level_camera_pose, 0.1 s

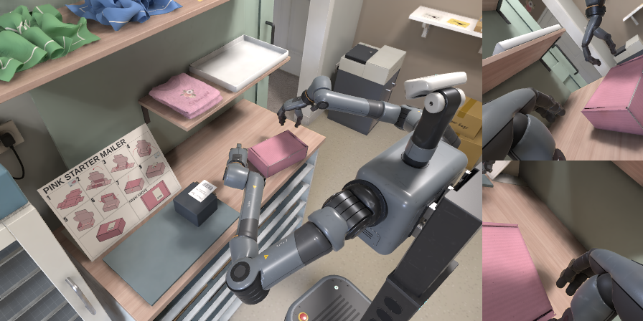R 215 948 1182, 0 100 -1, -94 1 35, 43, tips 17 17 124, 26 77 125, 6 76 124, -15 77 121. L 4 948 928, 0 90 44, -4 44 -90, 92, tips 17 8 123, 28 -100 125, 6 -102 124, -13 -40 67. Base. Camera 1933, 0 71 71, 100 0 0
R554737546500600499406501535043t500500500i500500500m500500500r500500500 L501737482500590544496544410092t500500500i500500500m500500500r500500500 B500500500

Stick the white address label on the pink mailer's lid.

R554737545500600499406501535036t500504500i500495500m500495500r500495500 L500736479490587548508549413070t499487500i499513500m500512500r500500501
